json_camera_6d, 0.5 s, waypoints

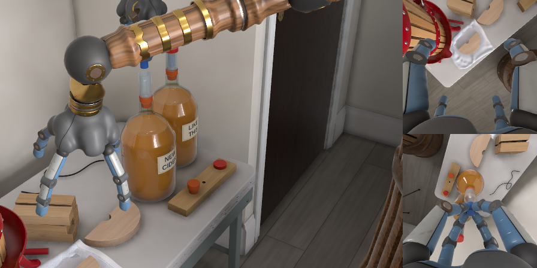R -158 -222 1555, 0 85 52, -64 -40 66, 17, tips 0 -16 179, 19 1 178, 0 21 178, -18 0 178. L -243 85 1134, -19 74 64, 50 -49 71, 195, tips 0 110 179, 110 0 179, 0 -110 179, -110 0 179. Camera 1084, 1 -85 -52
{"right": {"position": [-0.158, -0.222, 1.555], "rotation": [-0.771, 0.328, -0.545, -0.636, -0.402, 0.658], "gripper": 0.017, "thumb": [0.000, -0.016, 0.179], "index": [0.019, 0.001, 0.178], "middle": [0.000, 0.021, 0.178], "ring": [-0.018, 0.000, 0.178]}, "left": {"position": [-0.243, 0.085, 1.134], "rotation": [-0.844, -0.455, 0.284, 0.502, -0.488, 0.714], "gripper": 0.195, "thumb": [0.000, 0.110, 0.179], "index": [0.110, 0.000, 0.179], "middle": [0.000, -0.110, 0.179], "ring": [-0.110, 0.000, 0.179]}}

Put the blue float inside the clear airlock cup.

{"right": {"position": [-0.157, -0.191, 1.567], "rotation": [-0.771, 0.324, -0.548, -0.636, -0.408, 0.655], "gripper": 0.002, "thumb": [0.000, -0.007, 0.174], "index": [0.007, 0.003, 0.172], "middle": [0.000, 0.008, 0.172], "ring": [-0.006, 0.000, 0.172]}, "left": {"position": [-0.243, 0.085, 1.134], "rotation": [-0.844, -0.455, 0.284, 0.502, -0.488, 0.713], "gripper": 0.195, "thumb": [0.000, 0.110, 0.179], "index": [0.110, 0.000, 0.179], "middle": [0.000, -0.110, 0.179], "ring": [-0.110, 0.000, 0.179]}}
